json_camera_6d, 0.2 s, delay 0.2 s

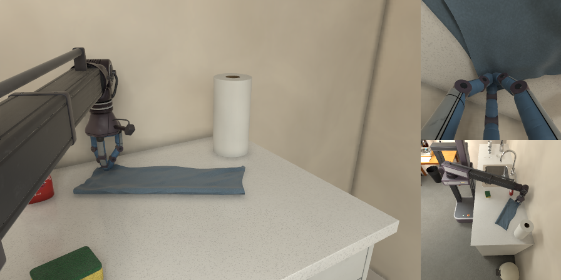R -279 65 914, 0 93 37, -84 20 -50, 0, tips 0 -3 147, 4 5 149, -5 5 147. Camera 1330, 1 -93 -37
{"arm": {"position": [-0.279, 0.065, 0.914], "rotation": [0.537, 0.317, -0.782, -0.844, 0.198, -0.499], "gripper": 0.000, "thumb": [0.000, -0.003, 0.147], "index": [0.004, 0.005, 0.149], "middle": [-0.005, 0.005, 0.147]}}

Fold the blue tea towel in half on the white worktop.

{"arm": {"position": [-0.279, 0.067, 0.914], "rotation": [0.537, 0.318, -0.782, -0.844, 0.198, -0.499], "gripper": 0.056, "thumb": [0.000, 0.030, 0.123], "index": [-0.035, -0.020, 0.107], "middle": [0.032, -0.018, 0.108]}}
